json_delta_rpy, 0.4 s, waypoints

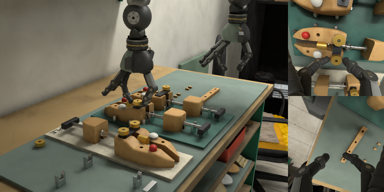R 379 -283 1037, 0 0 -100, 85 52 0, 31, tips 0 -25 145, 23 102 130, 0 23 146, -23 103 129. L 540 62 990, -1 1 -100, -100 -4 1, 30, tips 0 25 145, 23 -102 129, 0 -23 146, -23 -100 131. Base. Camera 52 790 1320, 51 -79 -34, -84 -54 1

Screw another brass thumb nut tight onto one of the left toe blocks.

{"right": {"position": {"x": 0.1, "y": 0.2, "z": 0.1}, "thumb": {"thumb_x": 0.0, "thumb_y": -0.4, "thumb_z": 0.1}, "index": {"index_x": 0.0, "index_y": -0.6, "index_z": 0.1}, "middle": {"middle_x": 0.0, "middle_y": 0.1, "middle_z": -0.1}, "ring": {"ring_x": 0.0, "ring_y": -0.1, "ring_z": 0.1}}, "left": {"position": {"x": 0.2, "y": -0.8, "z": 1.1}, "rotation": {"roll": -0.3, "pitch": -0.2, "yaw": -0.5}, "grip": 0.21, "thumb": {"thumb_x": 0.0, "thumb_y": -3.0, "thumb_z": 0.0}, "index": {"index_x": 0.0, "index_y": -0.3, "index_z": 0.2}, "middle": {"middle_x": 0.0, "middle_y": 3.0, "middle_z": 0.0}, "ring": {"ring_x": 0.0, "ring_y": -3.0, "ring_z": -2.0}}}
